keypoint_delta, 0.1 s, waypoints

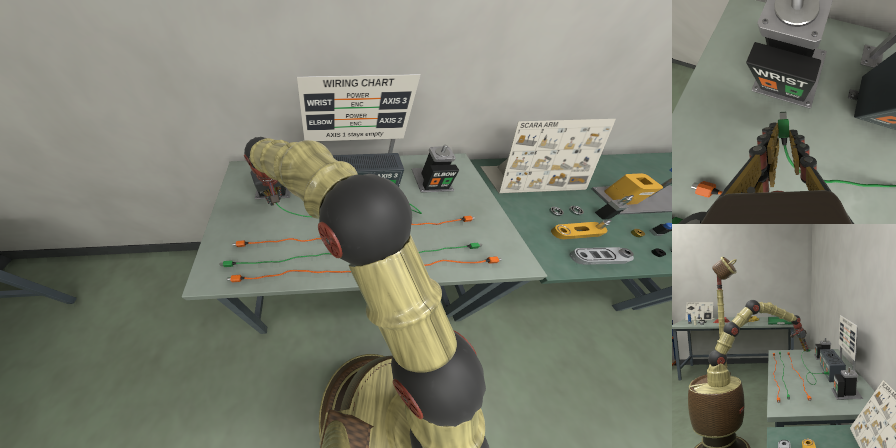R -229 608 583, -14 93 34, 92 0 40, 17. Camera 702, 0 80 60, 100 0 0

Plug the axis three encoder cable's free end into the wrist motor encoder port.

R493504505523499512494499495
